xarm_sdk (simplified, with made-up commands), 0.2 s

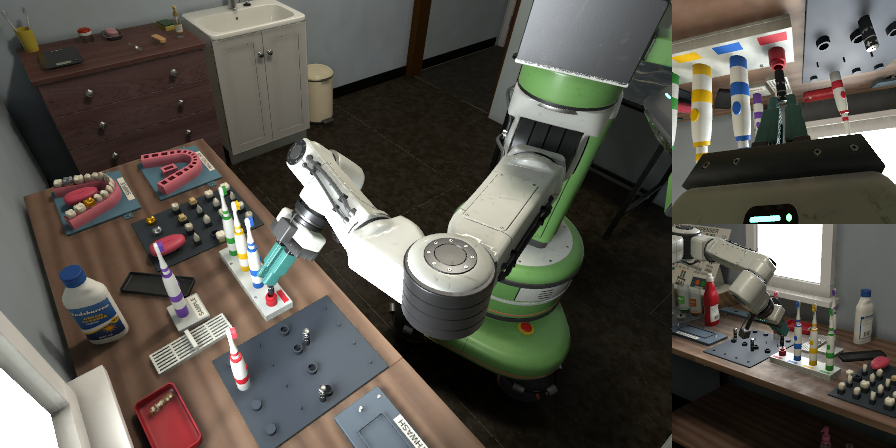R 665 -342 99, 66 -25 -71, 35 94 0, 10. Camera 1027 38 711, -61 -39 -68, -55 84 1
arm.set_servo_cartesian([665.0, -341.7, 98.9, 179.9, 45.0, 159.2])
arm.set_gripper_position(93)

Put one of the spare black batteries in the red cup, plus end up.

arm.set_servo_cartesian([666.7, -342.3, 97.3, 180.0, 45.0, 159.2])
arm.set_gripper_position(0)
